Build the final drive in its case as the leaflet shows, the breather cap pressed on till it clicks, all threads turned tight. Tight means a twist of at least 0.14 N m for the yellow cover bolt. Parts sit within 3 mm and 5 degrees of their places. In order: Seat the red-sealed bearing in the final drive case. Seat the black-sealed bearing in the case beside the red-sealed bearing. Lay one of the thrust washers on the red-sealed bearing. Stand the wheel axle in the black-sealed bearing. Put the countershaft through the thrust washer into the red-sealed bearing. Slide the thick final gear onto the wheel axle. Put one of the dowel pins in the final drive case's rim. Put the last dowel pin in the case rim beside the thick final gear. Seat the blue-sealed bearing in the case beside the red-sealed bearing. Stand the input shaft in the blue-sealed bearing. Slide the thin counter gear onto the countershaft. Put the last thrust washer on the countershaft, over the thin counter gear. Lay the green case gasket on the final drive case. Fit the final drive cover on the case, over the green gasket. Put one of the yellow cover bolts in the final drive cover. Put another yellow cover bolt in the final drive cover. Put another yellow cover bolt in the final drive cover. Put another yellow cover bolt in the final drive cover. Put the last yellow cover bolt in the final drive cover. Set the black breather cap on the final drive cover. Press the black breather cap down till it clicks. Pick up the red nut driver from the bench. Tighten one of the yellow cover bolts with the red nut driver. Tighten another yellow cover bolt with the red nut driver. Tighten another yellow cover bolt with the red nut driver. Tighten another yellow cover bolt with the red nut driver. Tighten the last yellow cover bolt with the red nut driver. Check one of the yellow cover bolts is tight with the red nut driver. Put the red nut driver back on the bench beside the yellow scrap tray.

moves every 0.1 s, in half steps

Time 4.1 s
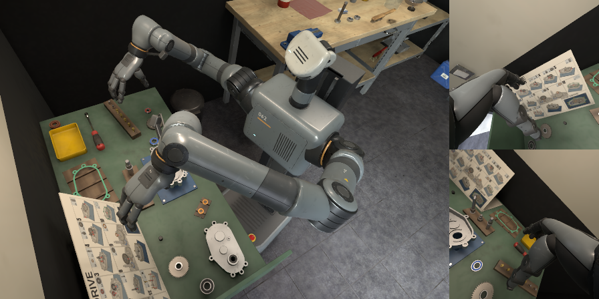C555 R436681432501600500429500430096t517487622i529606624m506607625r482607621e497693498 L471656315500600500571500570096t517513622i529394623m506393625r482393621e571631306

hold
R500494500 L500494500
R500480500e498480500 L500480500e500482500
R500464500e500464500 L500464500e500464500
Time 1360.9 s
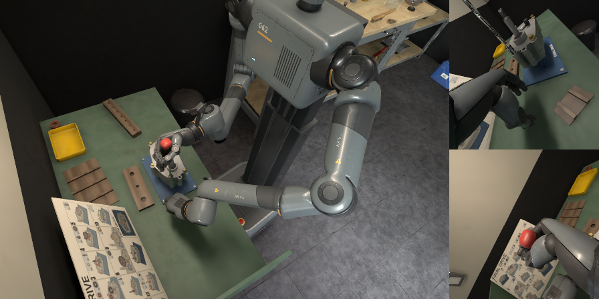C555 R474671350483500402405528517000t515549615i523539617m506540617r487554622e541679472 L488734341500600500579500438058t516491624i527416625m506416625r487460567e578636314

Rr500499500
Rm500512508r500499500
Rt501473508r500499500
Rt500483506i501511505m500508506
R502500502500500502500t499496502i500503502m500502502r500501500
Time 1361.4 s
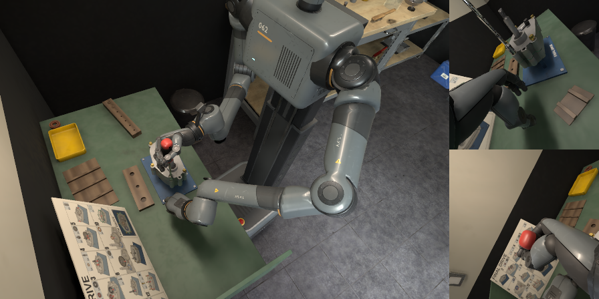C555 R474671350483499402405528516000t515548615i523538617m506538616r487554622e541679472 L488734341500600500579500438058t516491624i527416625m506416625r487460567e578636314

R502500504502500504500t500499500i500501500m500501500r500501500
Rt500498500i500502500m500502500r500502500
Rt500497501i500503501m500503501r500503500
R500500500500500502500t499495501i500505502m500505502r500504500
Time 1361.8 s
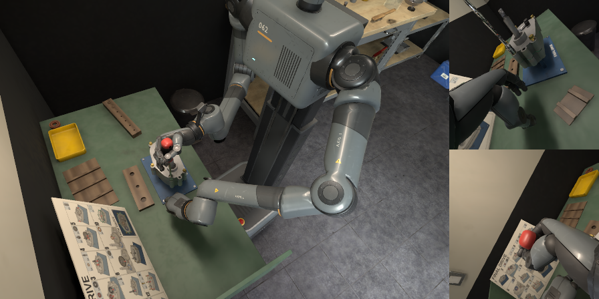C555 R474671351483500401405526517000t515548614i523538616m506538615r487556622e541679472 L488734341500600500579500438058t516491624i527416625m506416625r487460567e578636314

Rt498484504i501517505m500510504r499508499
Rt498468507i503534508m500529509r498517499
Rt497462508i503537510m500534512r498520500
Rt497456509i504541512m500541513r499514500
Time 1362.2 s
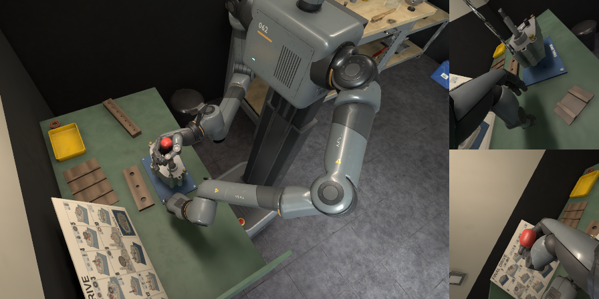C555 R474671351483499401405525516000t515551612i523542615m506543613r485574621e541679472 L488734341500600500579500438058t516491624i527416625m506416625r487460567e578636314

Rt493456509i503539512m500538513r499511500
Rt492456508m500537513
Rt493457507i503538511
Rt494458507m500537513
Rt494458507i503539511m500536513
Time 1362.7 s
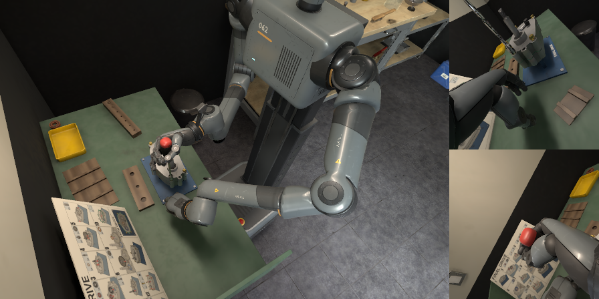C555 R474671351483499401405525517000t515551613i523543617m506545614r484582621e541679472 L488734341500600500579500438058t516491624i527416625m506416625r487460567e578636314

Rt493453507i504542511m500538514
Rt495444506i504549510m500537513
Rt495437505i505555509m500538514
Rt497430502i506561506m500538512
Rt498430502i506565504m500538512
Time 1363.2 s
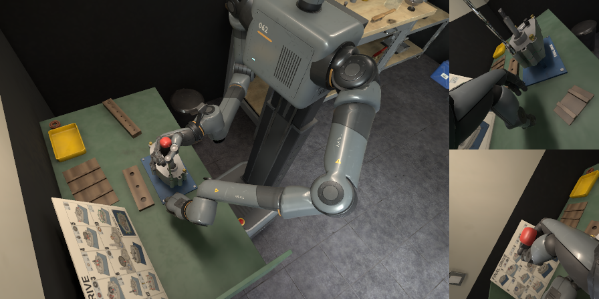C555 R474671351483499401405525517000t515551614i523543619m506546615r484582621e541679472 L488734341500600500579500438058t516491624i527416625m506416625r487460567e578636314

Rt500429502i506564504m500538512
Rt502430502
Rt504431502i506563504
Rt504432502i506562504
Rt504433503
Rt504435503i506561505
Rt504436503
Rt504437504
Rt504439504
Rt507439504
Rt505441504i506560505
Rt504441504m500539512
Rt508442504
Rt507448505
Rt506447505
Rt505445504
Rt505444505i506560505m500538512
Rt508442504
Rt506447505
Rt505445504
Rt505444505i506561506
Rt508442504m500538511
Rt506447506i506562506
Rt505445505
Rt505444505i506563506m500539512
Rt508441504m500538511
Rt506446505i506564505m500539512
Rt505444505i506564505m500538511
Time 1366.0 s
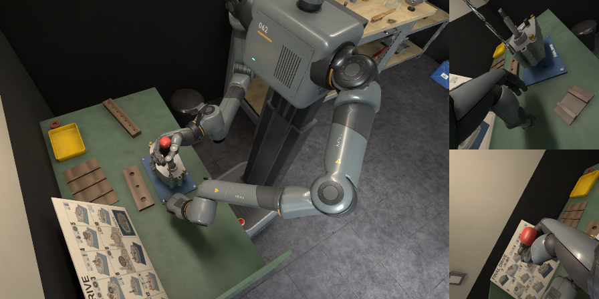C555 R474671351483499401405525516000t515550614i523542618m506546615r484582621e541679472 L488734341500600500579500438058t516491624i527416625m506416625r487460567e578636314

Rt505444505m500539512
Rt508442504m500538511
Rt506446505i506565505m500539512
Rt505445505m500538511
Rt505444505m500539512
Rt508442504m500538511
Rt506446505m500539512
Rt505445505
Rt505444505m500538511
Rt507451505i505557507m500532511r501493500
Rt508443504i506563505m500538511r500499500
Rt504438504i507570503m500544512r499506500
Rt507438505i507572502m500549511r499514500
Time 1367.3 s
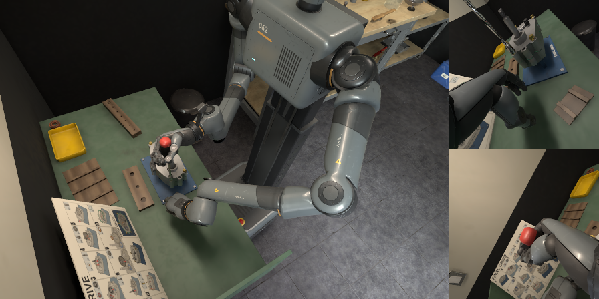C555 R474671351483499401405525516000t515549614i523542618m506546615r484583621e541679472 L488734341500600500579500438058t516491624i527416625m506416625r487460567e578636314

Rt509429504i508583496m500552513r499516500
Rt508421501i508584494m500555512r499514499
Rt504421500i509593487m500564512r499512500
Rt504418498i509593484m500559510r499508500
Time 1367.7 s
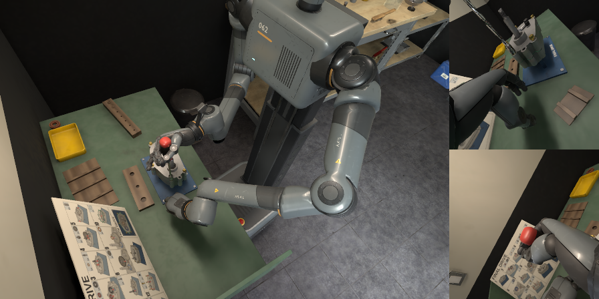C555 R474671351483499401405525516000t515552617i523544620m506548617r483601621e541679472 L488734341500600500579500438058t516491624i527416625m506416625r487460567e578636314

Rt507410493m500559510r499506500
Rt504411493m500563510r500504500
Rt506404489m500564510
Rt506402487m500559511
Rt502404488m500562511
Rt506400484m500564510
Rm500560511
Rt504404487
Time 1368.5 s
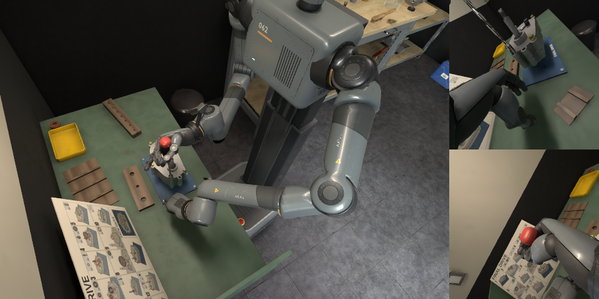C555 R474671351483499401405525516000t515552617i523543619m506547617r482607621e541679472 L488734341500600500579500438058t516491624i527416625m506416625r487460567e578636314

Rt507401485m500560510
Rt505403486m500564510
Rt506403487m500557511
Rt505403487m500560511
Rt505402486m500564510
Rm500558511
Ri509592484m500560511
Rm500559510
Rt506400484m500563510
Rt505400484m500559511
Rt501400484m500561510
Rt506400483m500558511
Rt505400483m500560511
Rt501400484m500559510
Rt506400483m500563510
Rt505400483m500559511
Rt501400483m500561510
Rt506400483m500558511
Rt505400483m500560511
Rt501401484m500559510
Rt506400483m500563510
Rt505400483m500559511
Rt501401483m500561510
Rt506400483m500558511
Rt505400483m500560511
Rt501401484m500559510
Rt506400483m500563510
Rt505400483m500559511
Rt501401483m500561510
Rt506400483m500558511
Rt505400483m500560511
Rt501401484m500559510
Rt506400483m500563510
Rt505400483m500558511
Rt501401483m500561510
Rt506400483m500558511
Rt505400483m500560511
Rt501401483m500559510
Rt506400483m500563510
Rt505400483m500558511
Rt501401483m500561510
Rt506400483m500558511
Rt505400483m500560511
Rt501401483m500559510
Rt506400483m500563510
Rt505400483m500558511
Rt501401483m500561510
Rt506400483m500558511
Rt505400483m500560511
Rt501401483m500559510
Rt506400483m500563510
Rt505400483m500558511
Rt501401483m500561510
Rt506400483m500558511
Rt505400483m500560511
Rt501401483m500559510
Rt506400483m500563510
Rt505400483m500558511
Rt501401483m500561510
Rt506400483m500558511
Rt505400483m500560511
Rt501401483m500559510
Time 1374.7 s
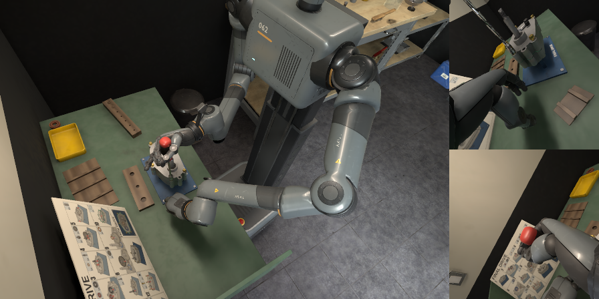C555 R474671351483499401405525516000t515553617i523544620m506548617r482607621e541679472 L488734341500600500579500438058t516491624i527416625m506416625r487460567e578636314

R500500500500500498500t498463506i502525509m500529513r500495500
Rt498474505i501517508m500510509
R500500498500500498500t498477505i501514507
Rt499478506i501517507m500510510r500496500
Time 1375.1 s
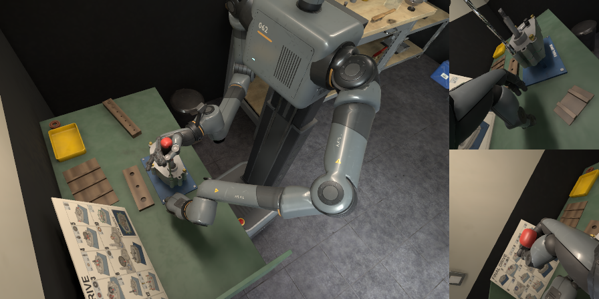C555 R474671351483500401405526516000t515548616i523539619m506543616r482602621e541679472 L488734341500600500579500438058t516491624i527416625m506416625r487460567e578636314

Ri502518507m500510510r500496500
Rt500482506i501512506m500515509r501494500
Rt501491504i501507505m500513509r501490500
Rt503502500i500502501m500510507r501486500
Rt504512495i500496498m500507506r501483500
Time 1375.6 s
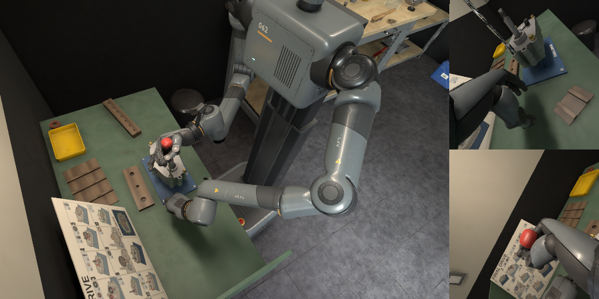C555 R474671351483499401405526516000t515548616i523538619m506541615r484590621e541679472 L488734341500600500579500438058t516491624i527416625m506416625r487460567e578636314

Ri500496497r502483500
Rt505513494i500494497m500505505r502483500
Rt505513494i499493497m500504505r502482500
Rr502482500
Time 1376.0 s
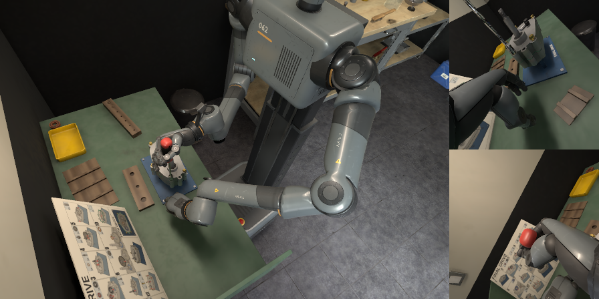C555 R474671351483500401405526516000t515549616i523539619m506542615r485569621e541679472 L488734341500600500579500438058t516491624i527416625m506416625r487460567e578636314

Rt505513494r502482499
Ri499492497r501485499
Rm500503506
Rt505514493i499492496m500503505r500496498
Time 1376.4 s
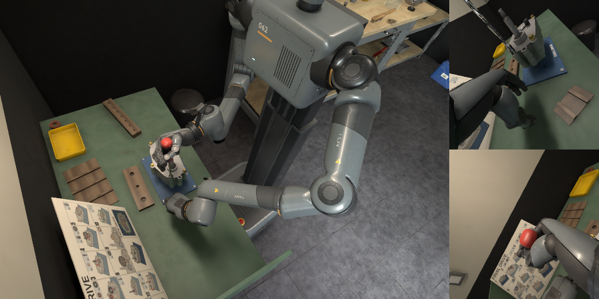C555 R474671351483500401405526516000t515549617i523538619m506541615r487551621e541679472 L488734341500600500579500438058t516491624i527416625m506416625r487460567e578636314

Rr500497498
hold
Rt506515493r500501500
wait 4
R502500502500498496500t503509496i500495498m500502503
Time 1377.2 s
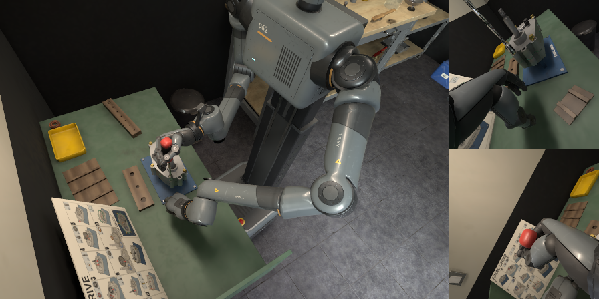C555 R474671351483499401405526516000t515549617i523538619m506541615r487551620e541679472 L488734341500600500579500438058t516491624i527416625m506416625r487460567e578636314

R504500502t500501500i500499500m500500501
R504500502500496494500t500499500i500501500m500501500r500501500
R504500500498496494500t500498500i500502500m500502501r500502500
R504500500498496494500t500497501i500503501m500503502r500502500
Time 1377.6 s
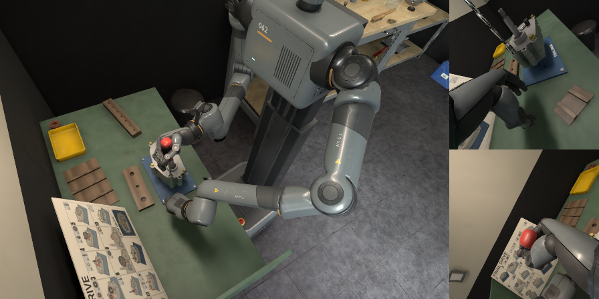C555 R474671351486499401405528513000t515549616i523538618m506541614r487553620e541679473 L488734341500600500579500438058t516491624i527416625m506416625r487460567e578636314

R504500500500496494500t500496501i500504501m500504502r500502500
R502500500500496494500t499484505i501515504m500516507r499512501
R502500500500496494500t499468507i503532507m500522509r498519501
R502500500500496494500t499461507i503536507m500523510r498517500
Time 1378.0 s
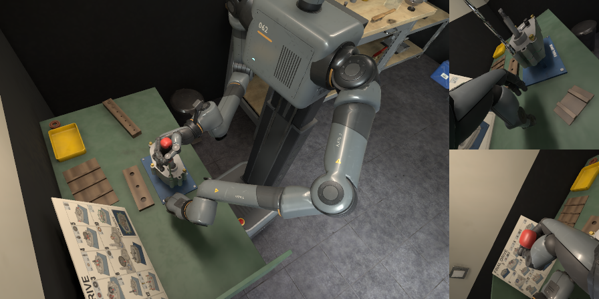C555 R475671351489500401406532510000t515550614i523541616m506543612r486564621e539679474 L488734341500600500579500438058t516491624i527416625m506416625r487460567e578636314

Rt498456507i503534509m500526511r499513499
R500500500500498500500t499466508i503530510m500528513r500503499
Rt496469508i502529511m500528513r500499500
Rt495471508m500528513
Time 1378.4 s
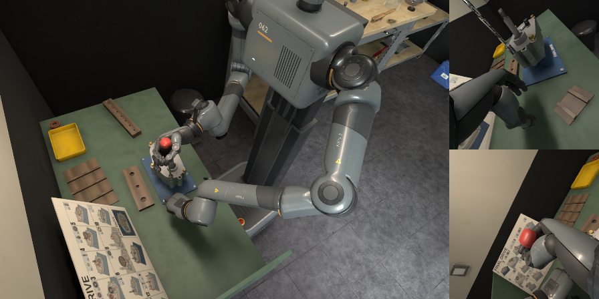C555 R475671351491500400406533508000t515551614i523544616m506545613r485574621e538679475 L488734341500600500579500438058t516491624i527416625m506416625r487460567e578636314

Rt495470507i503530511m500528513
Rt494469507m500529514r500499500
Rt493468507i503531511
Rt493467506m500530514
Ri503532511
Rm500531514
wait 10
Ri503533511
hold
hold
hold
hold
hold
hold
hold
R502500500500498500500t495470507i502528511m500527514r500497500
R504502502499488508500t493470506i503530511m500525512r500498500
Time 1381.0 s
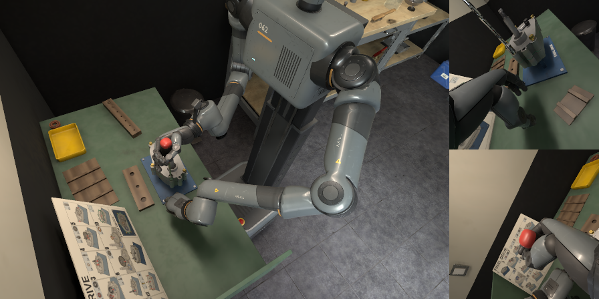C555 R475671351492500400406533508000t515550614i523543616m506544612r485572621e538679475 L488734341500600500579500438058t516491624i527416625m506416625r487460567e578636314

R508504505499474516500
R510504505499460518500t494470507m500526513
R514502503497450518500m500526513e410490553
R516500505495440516500t494471506e382476555
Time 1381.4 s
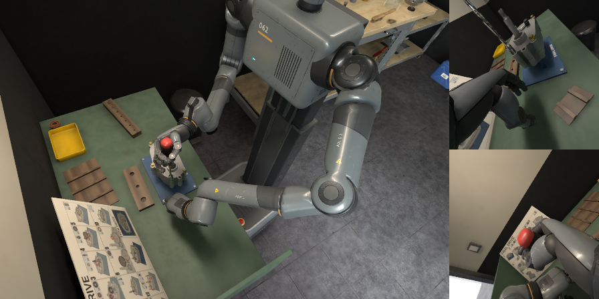C555 R479671351519499402404521481000t515550614i523542616m506543612r485570621e525678484 L488734341500600500579500438058t516491624i527416625m506416625r487460567e578636314

R520498505495434512500
R519498509498428506500t494470506
R515500513500430502500e328412519
R505500510500456500500
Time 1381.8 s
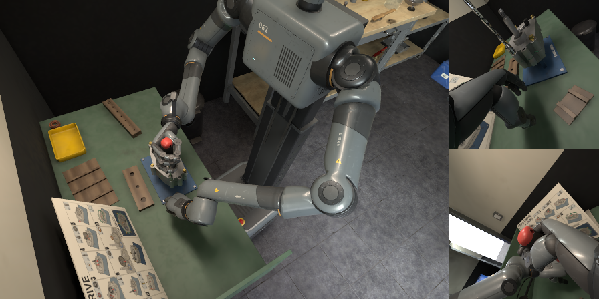C555 R485671354565498424425515435000t515549614i523541616m506543612r485570621e491665492 L488734341500600500579500438058t516491624i527416625m506416625r487460567e578636314

R500500504500484500500
R504500500
hold
hold
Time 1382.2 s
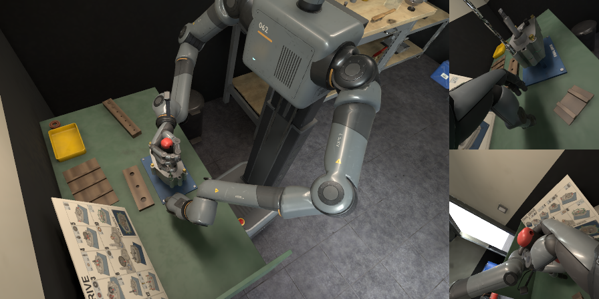C555 R485671355570498429430514430000t515549614i523541616m506543612r485570621e486662492 L488734341500600500579500438058t516491624i527416625m506416625r487460567e578636314

hold
R496502500
hold
hold
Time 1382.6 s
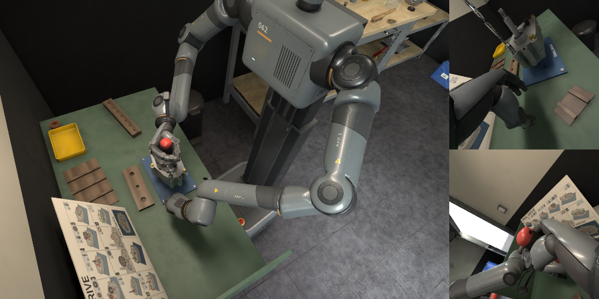C555 R484671355570498429430515430000t516547614i525558624m506544613r485570621e486662492 L488734341500600500579500438058t516491624i527416625m506416625r487460567e578636314

Rt495472507i501515503
Rt501492502i500503500m500511503
Ri500500499m500506501
Rt503501501m500503500
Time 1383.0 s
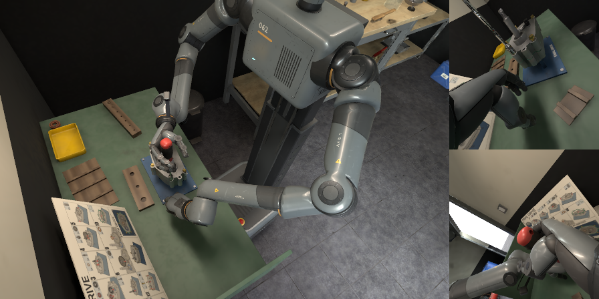C555 R484671355570498429430515430036t512520621i526572627m506573626r485570621e486662492 L488734341500600500579500438058t516491624i527416625m506416625r487460567e578636314

Rt503502502i500499499
R500500500500498500500m500498499
R506500506500474500500i500499499
R511500513500442502500
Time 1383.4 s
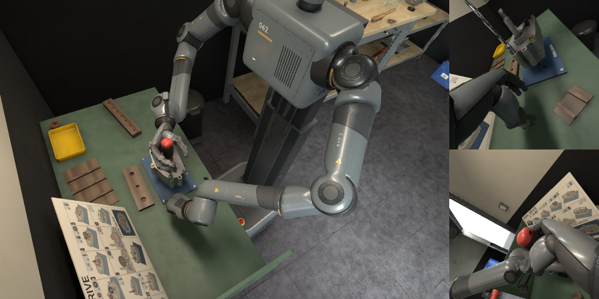C555 R485671355576498435435514425033t515522623i526571626m506572625r485570621e482659491 L488734341500600500579500438058t516491624i527416625m506416625r487460567e578636314

R507500517500428502500t501501500m500499500e410434443
R501500518500430500500e431448429
R503500518500436502500m500499500
R505498518500442502500t501501501i500499500
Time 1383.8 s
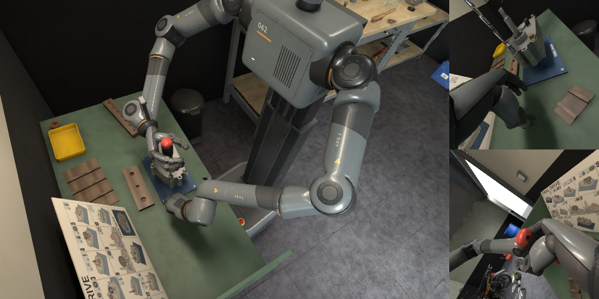C555 R487671360598498479480513403032t516522623i526571625m506571625r485570621e467648477 L488734341500600500579500438058t516491624i527416625m506416625r487460567e578636314

R505498516500452502500t501501501
R501498512500462502500
R500500506500476500500
R498500502500490500500
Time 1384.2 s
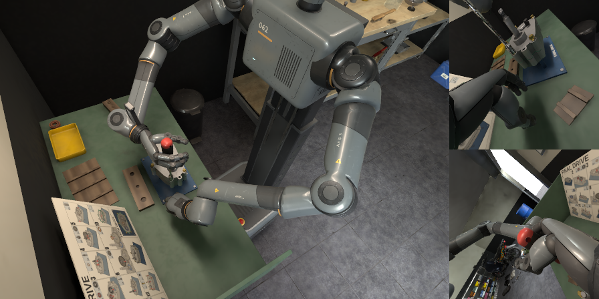C555 R488671364600498507507513401030t516523624i526570625m506571625r485570621e463644465 L488734341500600500579500438058t516491624i527416625m506416625r487460567e578636314

hold
hold
hold
hold
